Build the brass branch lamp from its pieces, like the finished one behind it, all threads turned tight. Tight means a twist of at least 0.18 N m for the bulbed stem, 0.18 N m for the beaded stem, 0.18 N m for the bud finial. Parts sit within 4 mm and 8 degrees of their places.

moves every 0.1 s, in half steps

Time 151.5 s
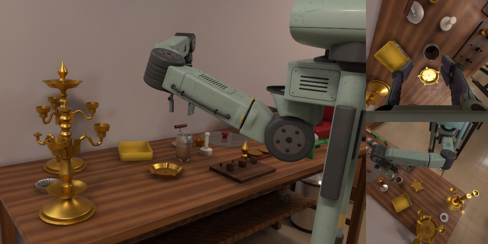C514 R505570571501600499592499461066e491526483

R548518592502546502500
R548520594502546502500
R548522592502546500500
R548530590502546500500
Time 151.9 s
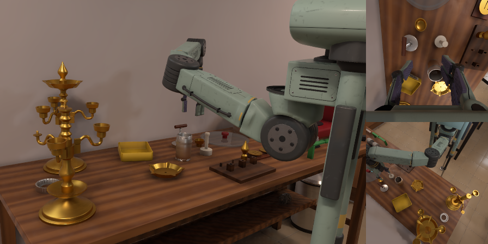C514 R516575591500600499573499432066e502530503

R546540586502548500500
R537560574502548500500
R529576559502544502500
R516582537502536502500
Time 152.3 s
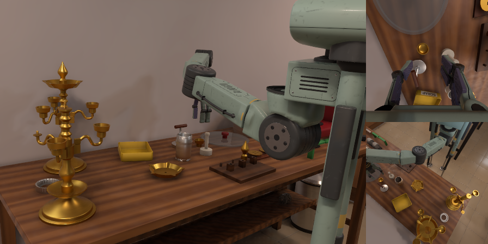C514 R525587607500600499545499411066e516538518

R507578522502528500500
R500560508502520500500
R500540502502512500500
R498516500
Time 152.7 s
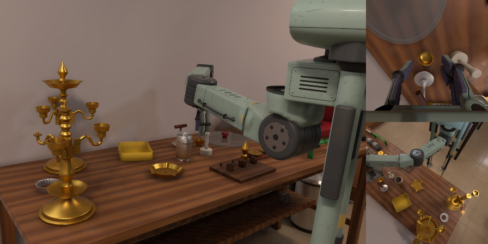C514 R526600610500600500530500404066e517545520

hold
R500500500
hold
hold
R498514500
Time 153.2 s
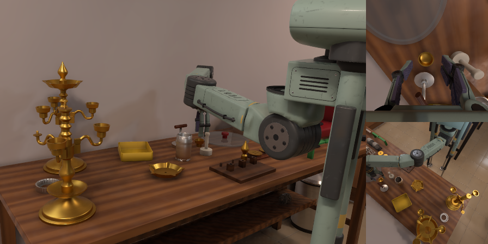C514 R526601610500600500530500404066e517545520

R498530502
R498540502
R498540502
R498532500
